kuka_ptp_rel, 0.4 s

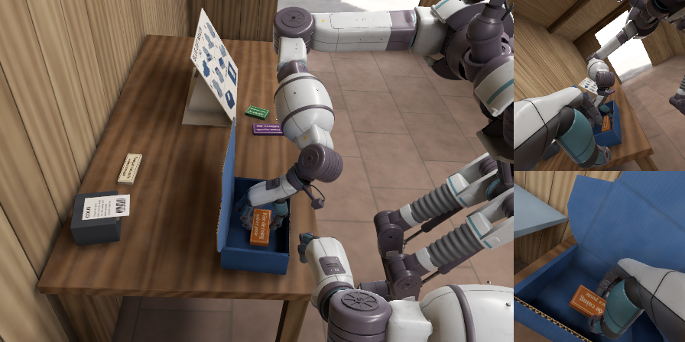R joints 115 7 -108 106 43 -88 113, 632 192 820, 4 -1 -100, 99 -9 4, 43, tips 23 25 153, 30 88 154, 6 89 154. L joints 94 92 -72 100 149 -71 -86, 543 467 993, 3 -37 -93, -16 91 -37, 54, tips 21 -21 154, 30 -95 155, 6 -95 155. Torso joints 412. Base. Camera 714 922 1673, -6 -74 -67, -100 2 7

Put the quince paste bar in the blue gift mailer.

R: PTP_REL {A1 -1.34, A2 0.00, A3 -0.43, A4 -1.17, A5 -0.83, A6 0.99, A7 -0.29}
R: GRIP(19.3)
R: SET_thumb({thumb_x -1.7, thumb_y -24.9, thumb_z 8.0})
R: SET_index({index_x 0.1, index_y 16.5, index_z 5.6})
R: SET_middle({middle_x -0.3, middle_y 8.1, middle_z 2.4})
L: PTP_REL {A1 -0.03, A2 -0.23, A3 -0.02, A4 -0.30, A5 -0.03, A6 -0.10, A7 0.00}
L: GRIP(54.0)
